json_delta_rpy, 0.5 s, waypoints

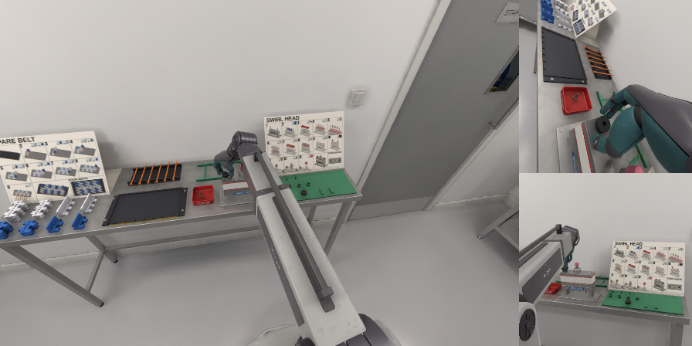R 716 158 162, 0 -1 -100, 76 65 -1, 39, tips 15 20 122, 24 74 123, 7 74 123, -8 31 78, -18 32 70. Base. Head -12 43. Camera 35 154 786, 72 -15 -68, -21 -98 0

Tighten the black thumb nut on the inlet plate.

{"arm": {"position": {"x": 1.3, "y": -0.4, "z": 0.1}, "rotation": {"roll": 0.7, "pitch": 0.2, "yaw": 33.7}, "grip": 0.32, "thumb": {"thumb_x": 0.0, "thumb_y": 4.0, "thumb_z": 0.0}, "index": {"index_x": 0.0, "index_y": -4.1, "index_z": 0.0}, "middle": {"middle_x": 0.0, "middle_y": -4.0, "middle_z": 0.0}, "ring": {"ring_x": -0.1, "ring_y": -0.3, "ring_z": -0.8}, "little": {"little_x": 0.3, "little_y": -0.1, "little_z": 0.0}}, "base": {"forward": 0.0, "left": 0.1, "turn_left": 0.0}}
